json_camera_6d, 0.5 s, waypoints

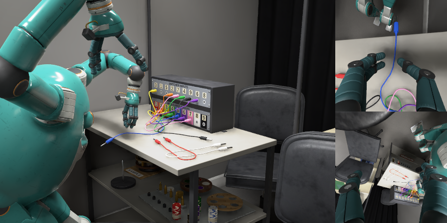R -128 -117 921, 21 85 49, -90 -3 43, 126, tips 0 -75 146, 12 74 147, -12 74 147. L -183 56 1621, -18 98 12, -49 -20 85, 26, tips 0 22 145, 12 -21 146, -12 -21 147. Base. Camera 490, 0 -97 -23
{"right": {"position": [-0.128, -0.117, 0.921], "rotation": [-0.377, 0.530, -0.759, -0.902, -0.025, 0.431], "gripper": 0.126, "thumb": [0.000, -0.075, 0.146], "index": [0.012, 0.074, 0.147], "middle": [-0.012, 0.074, 0.147]}, "left": {"position": [-0.183, 0.056, 1.621], "rotation": [-0.851, -0.093, -0.517, -0.493, -0.200, 0.847], "gripper": 0.026, "thumb": [0.000, 0.022, 0.145], "index": [0.012, -0.021, 0.146], "middle": [-0.012, -0.021, 0.147]}, "base": [0.000, 0.000, 0.000]}

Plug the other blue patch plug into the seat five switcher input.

{"right": {"position": [-0.128, -0.117, 0.921], "rotation": [-0.377, 0.530, -0.759, -0.902, -0.025, 0.431], "gripper": 0.126, "thumb": [0.000, -0.075, 0.146], "index": [0.012, 0.074, 0.147], "middle": [-0.012, 0.074, 0.147]}, "left": {"position": [-0.184, 0.065, 1.623], "rotation": [-0.852, -0.089, -0.516, -0.492, -0.200, 0.847], "gripper": 0.026, "thumb": [0.000, 0.022, 0.145], "index": [0.012, -0.020, 0.147], "middle": [-0.012, -0.021, 0.146]}, "base": [0.000, 0.000, 0.000]}
